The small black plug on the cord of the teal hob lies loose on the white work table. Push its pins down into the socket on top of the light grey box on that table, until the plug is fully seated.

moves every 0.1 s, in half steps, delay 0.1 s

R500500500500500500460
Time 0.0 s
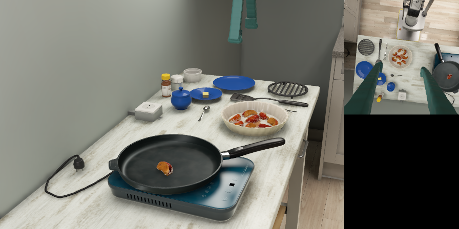C524 R562597634500600500459500409190e664539572

R487504491500502500460
R464512480502504501460
R439520466502508504500
R423526455500510506460
R414530450502510507460
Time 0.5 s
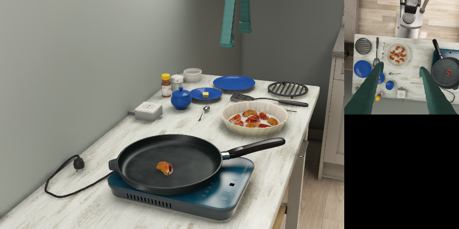C524 R553600629499600501455501411176e662539571

R410532448502510507460
R411530447502510507460
R408532450502512507460
R410532448501512508460
R411530450501510508460
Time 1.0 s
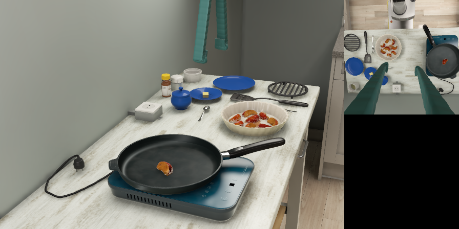C524 R529609615496600505446502416131e650542569

R413532448501510508460
R411534450501512508460
R414534450502512507460
R411534450502510507460
R410532448502510507460
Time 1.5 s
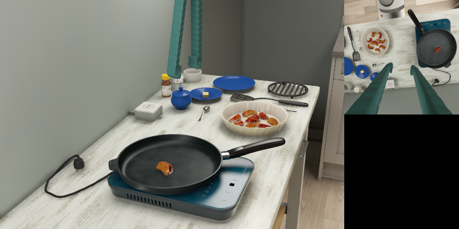C524 R506618602492599509437502422086e636547565

R411534450503510508460
R411536450503510508500
R414534450502510507500
R413536451502512507500
R413538451503512505500
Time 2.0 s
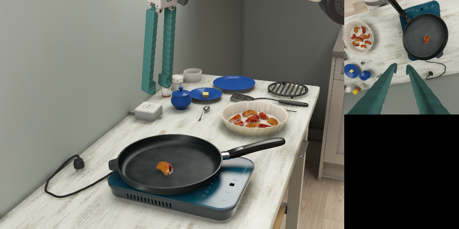C524 R482627588489599513430502429042e619555560

R414538450503510505500
R413542451503510505500
R413538451503510508500
R413540451503510508500
R416542451503510505500
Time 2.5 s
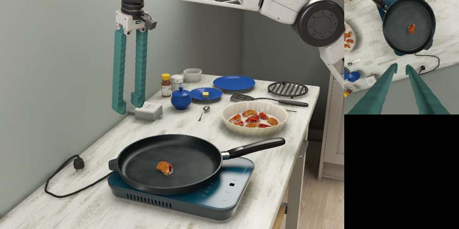C524 R459637575487597518423501436042e599567553

R414546452505512504500
R414548452505512504500
R419550453505510507500
R423554455505510507500
R429554460505510504500
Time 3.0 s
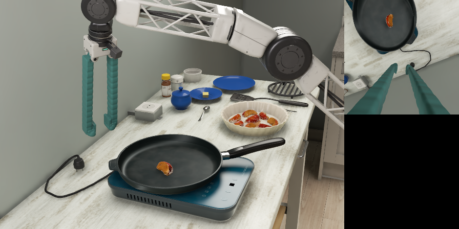C524 R437650562486596523417501445042e575588544

R438560465503508503500
R454554476
R473538485
R485530493
R496514499
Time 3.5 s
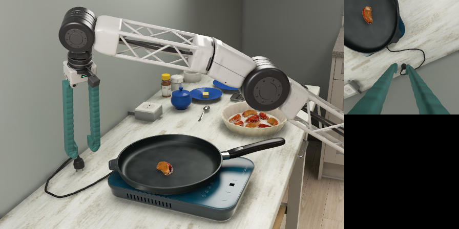C524 R424664555486595526414501449042e560607537

hold
hold
hold
R500498500
R498500499
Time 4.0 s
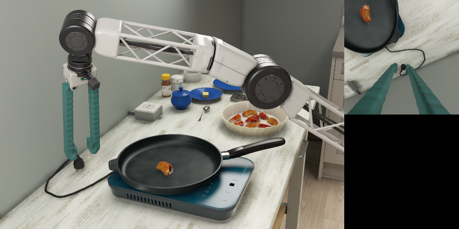C524 R424664555485595526414501449042e561605537

R493510499500496500500
R484522500501492498500
R483530504500490497500
R485536505498492499500
R492530509
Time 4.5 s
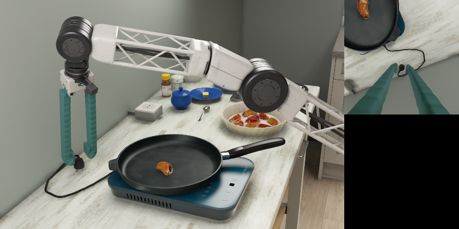C524 R421670555485596525417502444042e559608537

R495526506
R498520506
R497510503
R499504502
R500502500500498500500
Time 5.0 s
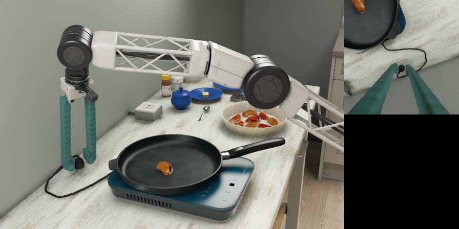C524 R420675556485596525417501444042e560606539

hold
R500498500500500500460
R500500500500500500460
R502500501500500500460
R502498501
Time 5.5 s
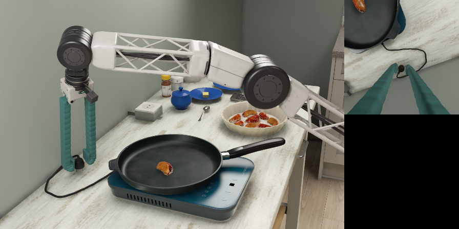C524 R420675556485596525418502443040e560606539

R500498500500500500463
R500500500
hold
hold
hold
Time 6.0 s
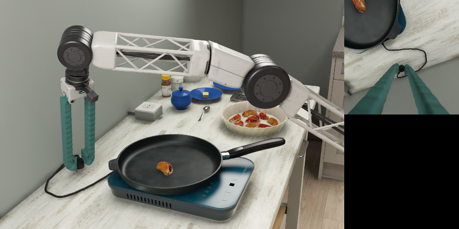C524 R420675556485596525418502443028e561606539

hold
hold
hold
R502474504
R505446512500496500500
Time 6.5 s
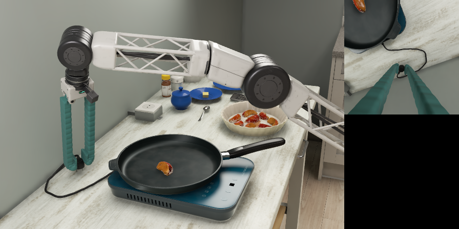C524 R420675557485596525418502443027e561606539

R515426532500488500500
R526422552500480500500
R536436568498478499500
R541456578497478500500
R545476589499478502500
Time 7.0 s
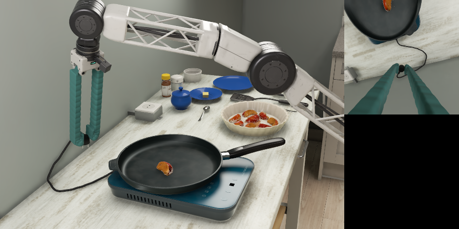C524 R426658569482596522427502432026e566598545

R549482593499476502500
R550492596500474500500
R551496597500474500500
R550498598500476500500
R550498598500476500500
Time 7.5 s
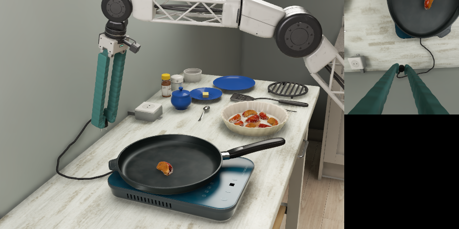C524 R439655593477596516444500417026e587577560

R550498596500476497500
R550496596501476498500
R548500597501476498500
R550498596501476498500
R550500596501476498500
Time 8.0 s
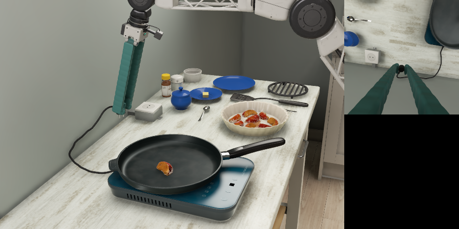C524 R452655619474596509465500406026e601567574

R550498596501476498500
R548502597501478498500
R548502597503478497500
R550504596503476497500
R548512594503476497500
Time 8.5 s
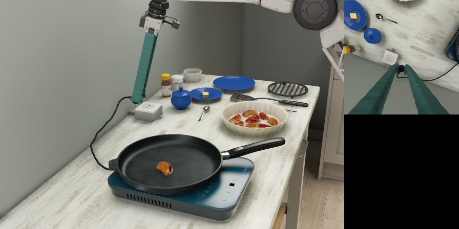C524 R465655645473596503487500401026e610565588

R541520581501482498500
R531524559501488498500
R518522534
R507518514
R502510504
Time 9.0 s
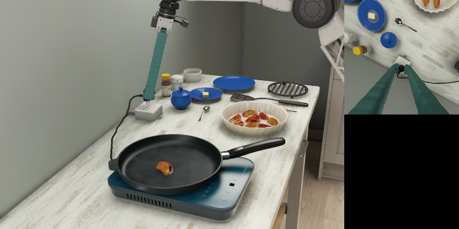C524 R473661661474597500500500400026e613566599

hold
hold
hold
R503502503
R506506502
R506508502
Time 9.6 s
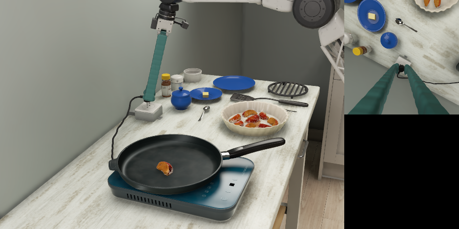C524 R473662661474597501499501400026e613566598

R503510503
R502512501
R500512500
R500516500
R500520500
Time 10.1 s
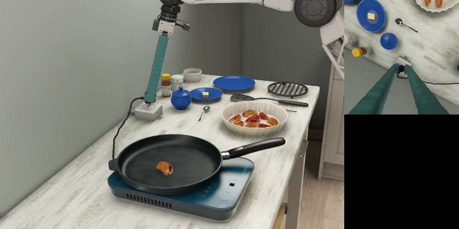C524 R474664661473596501499501400026e614565598

R500526500
R500530500
R500536500
R500540500
R499502502501502498500
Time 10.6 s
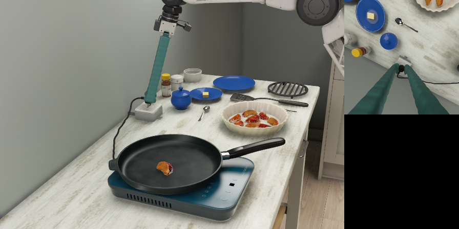C524 R474664661472596501499500400026e615564598

R497502500501500496500
R497502500501500496500
hold
hold
hold
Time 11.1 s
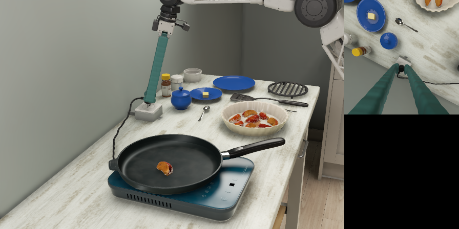C524 R474664661474596501499501400026e614565598

R502498501500500497500
R502496501
R500494500
hold
hold
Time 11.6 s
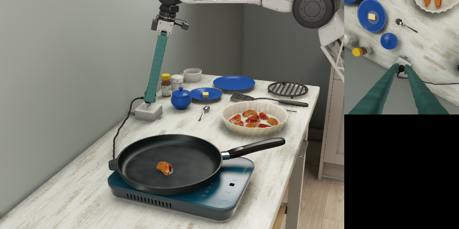C524 R474663661475597501499501400026e613566598

hold
R500500500
R500504500
R500510500
R502510501
R502510501
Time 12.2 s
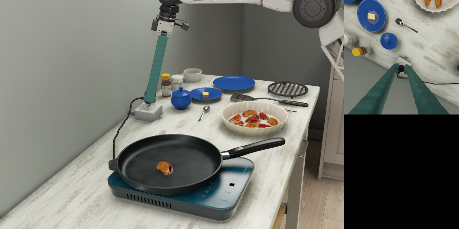C524 R474664661475597501499501400026e613566598

hold
hold
R500508500
hold
R501506498
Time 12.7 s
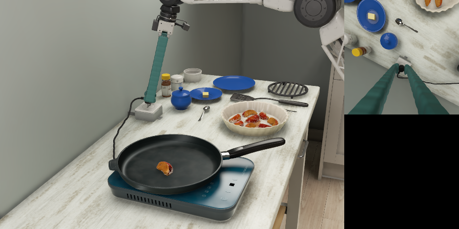C524 R474664661474597501499501400026e614566598

R500506500
R497506500
R497506503
R500508503
R503506503
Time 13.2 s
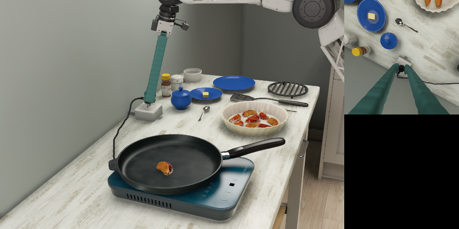C524 R474664661475597501499501400026e613566598

R505506504
R506506502
R506508500
hold
R501506498
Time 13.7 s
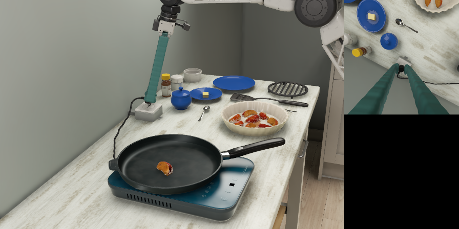C524 R474664661474597501499501400026e614565598

R498506496
R495506496
hold
R496506499
R494506500
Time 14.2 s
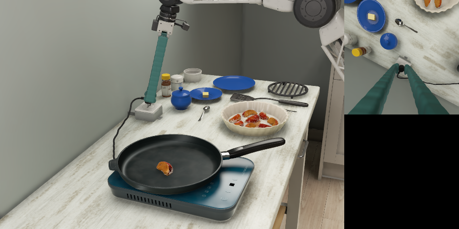C524 R474664661475597501499501400026e613566598

R494506500
R500504500
R503502500
R503504500
R503508500500502500500
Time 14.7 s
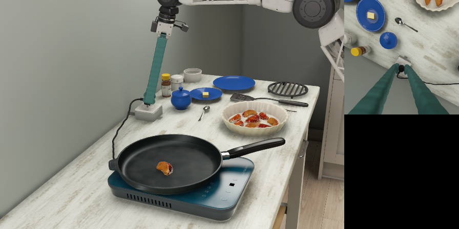C524 R473665661475597501499501400026e613566598

R500510500
R500510500500500500500
R500512500502500501500
R500514500
R500516500
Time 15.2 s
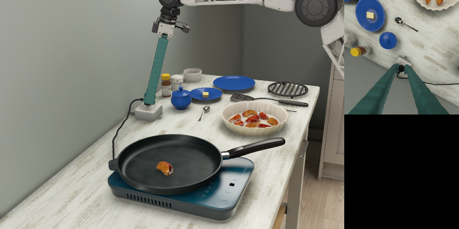C524 R473665661473596502499502400026e614565597

R499518502
R499518502500500500500
R499516502
R500518500
R497522500
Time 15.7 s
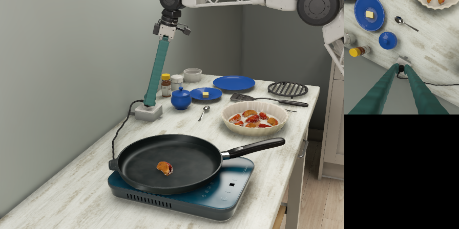C524 R473667661472596502499502400026e615564597

R497526500500500500500
R497528500
R499530502
R497532500500500500500
R497536500
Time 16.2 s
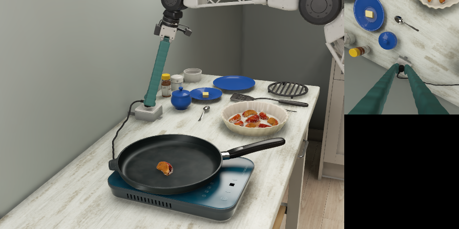C524 R473667661471596503499503400026e616563596

R497538500498502499500
R497538500
R497540500498500499500
R497540500500500500500
R497536500
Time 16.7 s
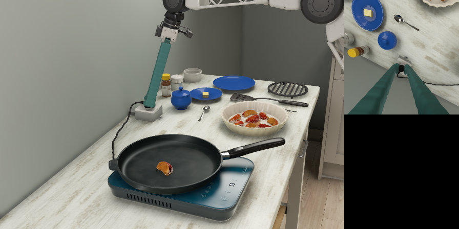C524 R473668661469595503499502400026e618562596

R497538500498500499500
R497540500
R496542502500500500500
hold
R497502500
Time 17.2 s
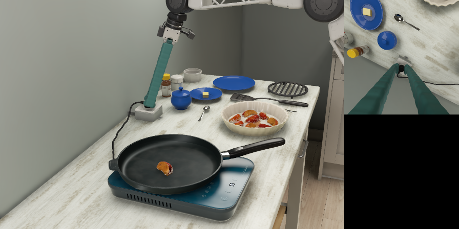C524 R473668661466594502499502400026e620561596

R497502500501502496500
hold
hold
R497504500502500501500
R497502500
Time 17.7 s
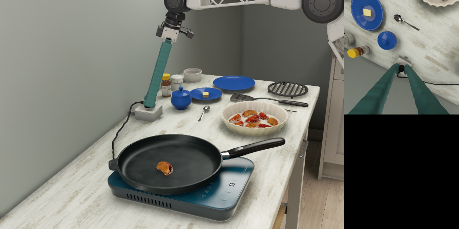C524 R473668661468595502499502400026e619562596

R497500500
R497498500
hold
hold
hold
R500500500503502500500
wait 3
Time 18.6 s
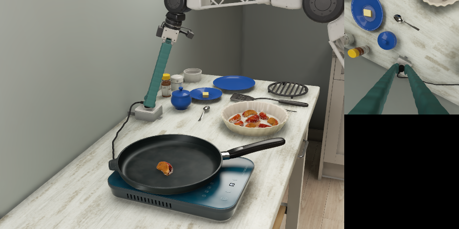C524 R473668661468595504498503400026e619561595

R500500500503502500500
hold
hold
hold
R500500500497498500523
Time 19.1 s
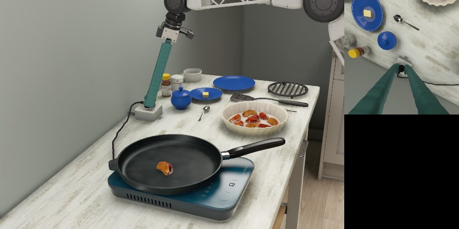C524 R473668661468595505498504400026e619561594

hold
hold
hold
hold
hold
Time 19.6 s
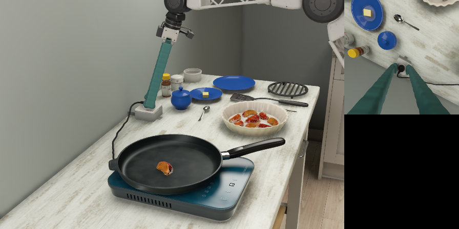C524 R473668661468595503499503400049e619561595

R502494501
R507476501499498502500
R517454499
R531434498499500502500
R545428497
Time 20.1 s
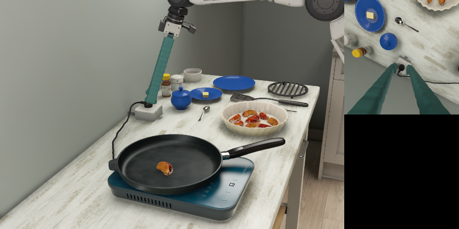C524 R476662661467594502499502400049e621560595

R562436498
R574448497
R582462500
R584470501
R572478499
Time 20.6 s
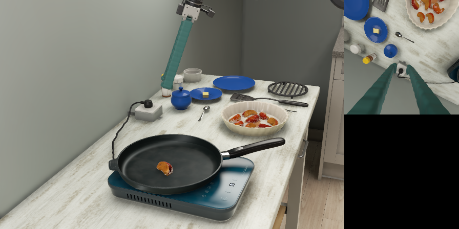C524 R494648661466594502499502400049e636551590

R557484499
R530494499
hold
hold
hold
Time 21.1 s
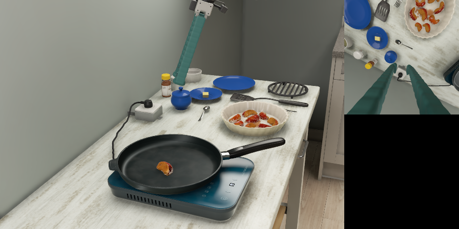C524 R504645660467594502499502400049e646547587

R500500500
hold
hold
hold
hold
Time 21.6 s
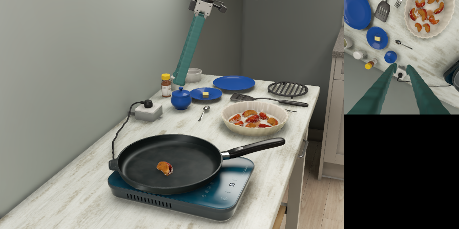C524 R504645660467595502499502400049e645547587

hold
hold
hold
hold
hold
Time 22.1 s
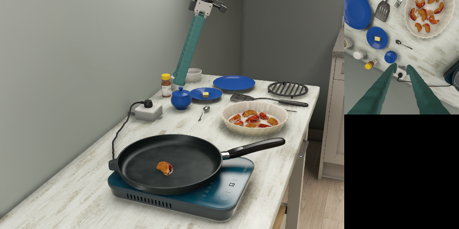C524 R504645660467595502499502400049e645547587

done
